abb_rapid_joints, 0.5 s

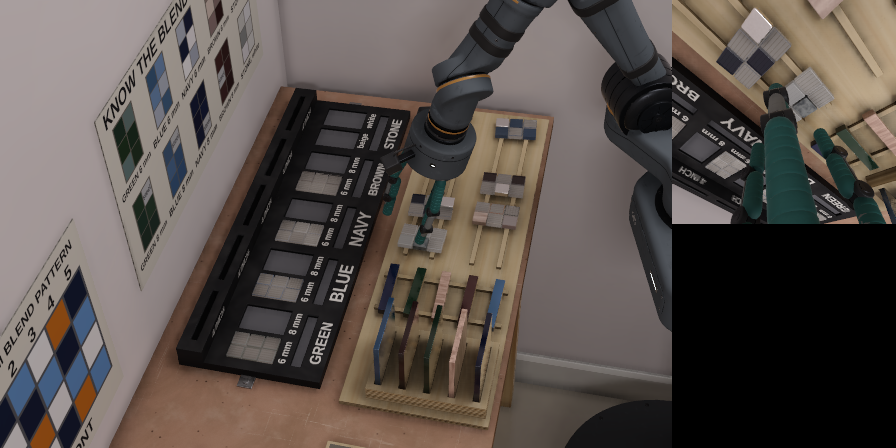R joints 60 -68 20 129 -26 22 128, 487 -122 67, 24 -8 -97, -92 28 -25, 70. Torso joints 748. Base. Camera 562 1156 1309, 3 -71 -70, -100 2 -6
MoveAbsJ [60.2,-68.0,19.6,129.4,-26.0,21.7,128.1], vmax, fine, tool0;
g_MoveTo 69.7;
Set_torso [748.3];
Set_base [0.0,0.0,0.0];

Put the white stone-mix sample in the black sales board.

MoveAbsJ [61.1,-68.8,23.0,129.7,-29.0,17.9,133.2], vmax, fine, tool0;
Set_base [0.0,0.1,0.0];
